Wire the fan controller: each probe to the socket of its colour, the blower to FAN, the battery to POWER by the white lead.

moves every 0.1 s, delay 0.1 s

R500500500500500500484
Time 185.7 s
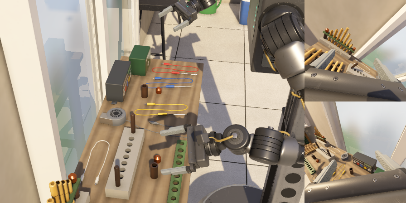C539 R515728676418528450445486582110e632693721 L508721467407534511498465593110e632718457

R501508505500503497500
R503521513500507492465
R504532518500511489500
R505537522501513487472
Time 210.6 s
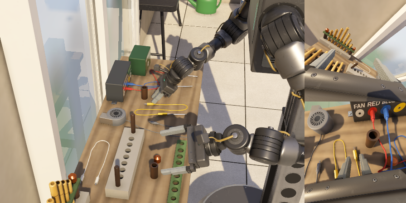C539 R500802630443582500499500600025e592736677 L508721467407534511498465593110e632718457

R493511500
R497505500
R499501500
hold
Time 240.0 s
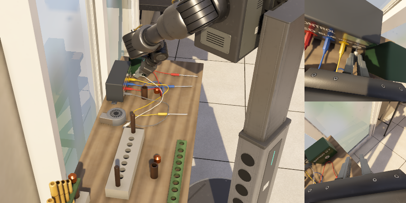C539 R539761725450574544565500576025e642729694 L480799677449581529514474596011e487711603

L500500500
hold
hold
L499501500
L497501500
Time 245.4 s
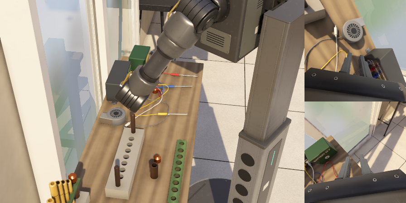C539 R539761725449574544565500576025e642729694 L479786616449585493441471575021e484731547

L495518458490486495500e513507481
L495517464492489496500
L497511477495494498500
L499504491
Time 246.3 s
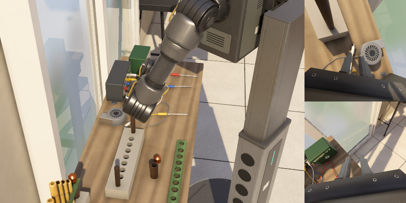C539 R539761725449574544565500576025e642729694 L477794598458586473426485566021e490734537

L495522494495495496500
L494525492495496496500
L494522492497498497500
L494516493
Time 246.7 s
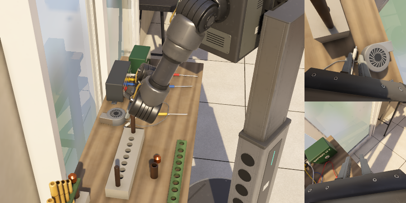C539 R539761725450574544565500576025e642729694 L475802596464586465422492562017e495737539

L495511495
hold
L499501500500500500500
hold
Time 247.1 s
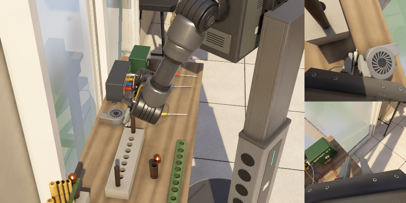C539 R539761725449574544565500576025e642729694 L474806594464587465422493562017e497738539

L500500500500500500483
hold
hold
hold
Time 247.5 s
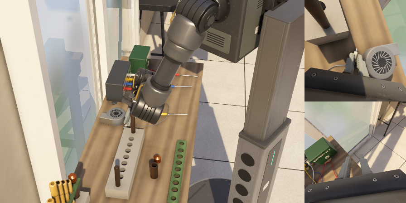C539 R539761725449574544565500576025e642729694 L474806594464587465422493562011e497738539

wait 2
L503487504501502501500
L507474510504504502500
L511466520506508503500
R498500499500499500495 L514466527508512504500
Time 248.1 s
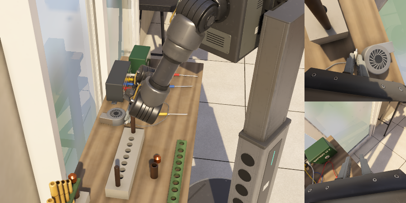C539 R539761725449574544565500576025e642729694 L475801596462587468424490564011e495736538

R486501498499495499500 L515470533509514504500
R471503497498490497490 L514477535509515504500
R460503497498485496500 L513483538509516504500
R454504495497483496496 L512486540509517505500
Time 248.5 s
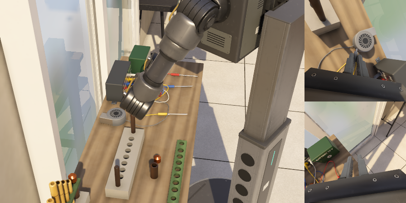C539 R534762724448576539560500580015e635730696 L481788609452587487438477575011e487733541

R454504494497483496500 L514487541509516504500
R455503494497483496497e450492512 L516488543509516504500
R455503494497482496500e449489511 L519489549507516504500
R455503494497482496500e449485511 L520491553505516503500
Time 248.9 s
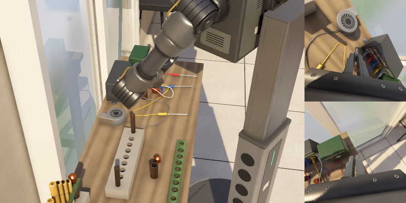C539 R512764722445581521535500594006e609727702 L487782629445582514463461584011e479727557

R455504495497483496500e449481510 L521494556504515502500
R456505495497483496500e450478508 L520497556504515502500
R457511494497482496500 L521498557503515503500
R461518494497484496500 L521499556503514503500
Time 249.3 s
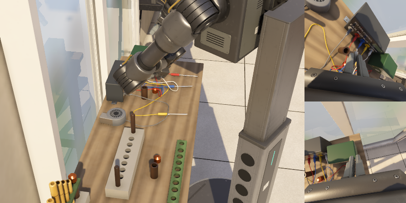C539 R495766719446584505513502599006e593721705 L495780650446580528481456588011e481726570

R468526495498489497500 L520501556503514502500
R477530497499494498500 L517505555502513502500
R486527498 L516510555502512502500
R492519500 L513514553501510501500e526493536
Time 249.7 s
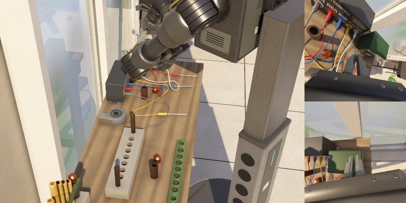C539 R480777717451587492495506600006e573711703 L503782677451576543503452588011e490721593

R497514500 L508521550501509501500e530494533
R500510500 L503526546501508501500
R501508500 L495528533501506501500
R500506500 L489528521
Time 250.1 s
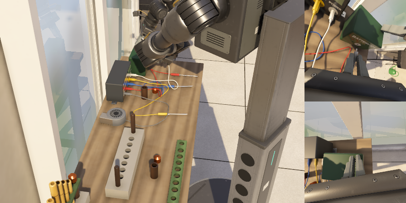C539 R479782717451587493495506600005e572711702 L506789696454575549514452587011e500719604

R500507500 L488522510
L490516504
L493510502
hold
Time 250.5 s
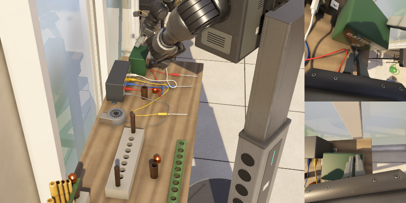C539 R479782717450586493495505600005e571711702 L502798701455574550516451586011e509717610

hold
hold
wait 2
L498501501
L498502501
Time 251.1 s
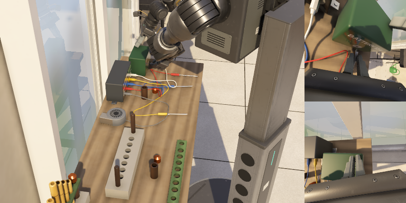C539 R479782717450586493495505600005e572711702 L501799702455574550516451586011e509718610

hold
L499501501
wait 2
L498501501499501498500
L498500500499503496500
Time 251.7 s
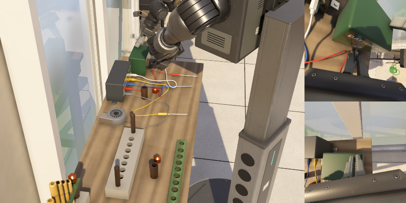C539 R479782717450586493495505600005e572711702 L501799702455574550516452586011e510718610

L497499500499503496500
L495499501
L494500502
L494501502
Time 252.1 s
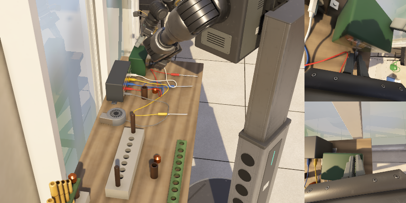C539 R479782717450586493495505600005e572711702 L500799701460577551517452586011e506717609

L494501502
L492501502
L490501502
L488501503501499502500
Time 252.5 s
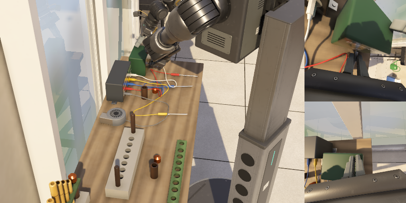C539 R479782717450586493495505600005e571711701 L499799702461577551517452586011e505717609

L487501504
L486501504501498502500
L484500504
L482500504501498503500
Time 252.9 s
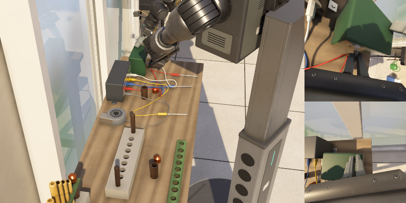C539 R479782717450586493495505600006e571711701 L499799702461577551517452586011e506717609

L483500504
hold
hold
L490501503501499502500
L494501502501499501500
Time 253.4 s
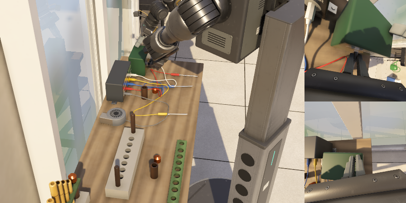C539 R479782717450586493495505600006e571711701 L497799702461577551517452586011e505716610

L498501501
L501501500500500500500
L502501500
hold
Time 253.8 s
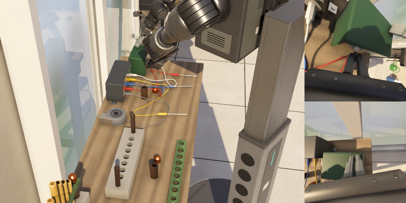C539 R479782717450586493495505600005e572711702 L497799702460576551517452586011e505717609

hold
R499501499 L500501501500500499514
R500494499 L499499500
R504484500 L502489494
R511474502500501501507 L506476486499500500500
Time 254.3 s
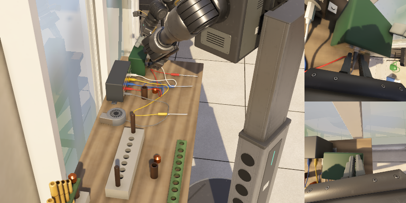C539 R479781717451587493495505600006e572711702 L497799702461577551517452586025e505717609

R520468504501503501500e526510508 L509467476498499501500
R528466506501506502518 L509463467497498501506
R534471509502511502500 L506464460496498501500
R538476512502514503511 L503466456496497502506
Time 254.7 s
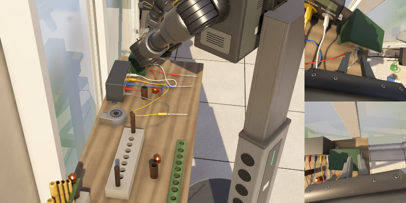C539 R486769719449586496500504600023e582715705 L500786693460578548516454587031e493719600

R539481512502515503500 L502469455495497502500
R539484512503515503507 L502471456495497502503
R535486511502513503500e533510498 L501474461496497502500
R529489508501510502500e525507497 L501480469497498501500
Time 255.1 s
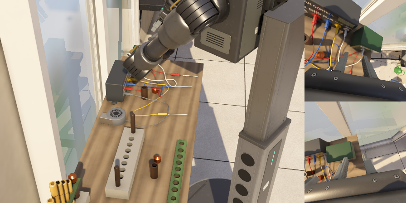C539 R502760724446583511521501598041e599720707 L502773675456580542514460590040e488725585

R516494505501505501500 L500490483
L500497494498499500500
hold
L500501500
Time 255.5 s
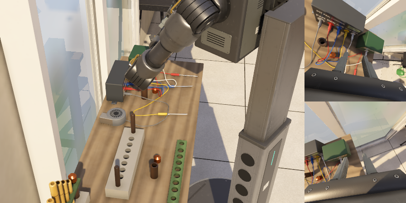C539 R510757726445582517530500596041e606722707 L502767666455580539512462592040e491729578

hold
hold
L501499499
R500500499 L502499499
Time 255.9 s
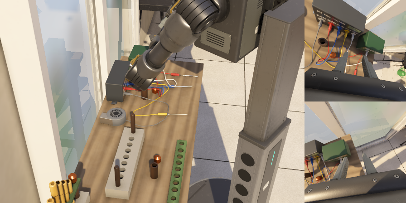C539 R510757726445582517530500596041e606722707 L502767666455581538512463592040e491729578

R500500499 L502500499
hold
hold
hold
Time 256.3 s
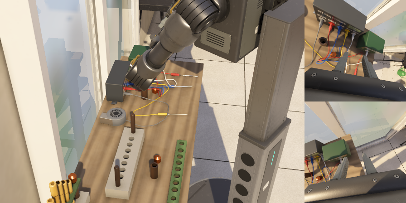C539 R510757726445582517530500596041e606722707 L503767666455581538512463592040e491729578

hold
hold
hold
hold
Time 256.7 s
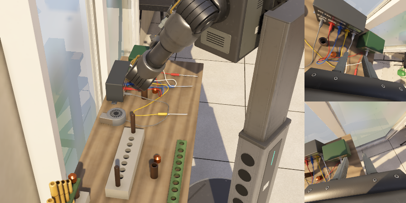C539 R510757726445582517529500596041e606722707 L503767666455581538512463592040e491729578

hold
hold
hold
hold
